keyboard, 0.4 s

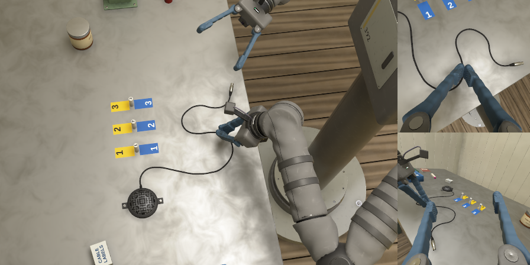R 106 1109 718, -65 7 -76, -72 -37 59, 124. L 121 1224 524, -46 85 25, 48 0 88, 0. Camera 1271, 4 92 39, 100 -4 0

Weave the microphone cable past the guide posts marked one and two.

L> r2
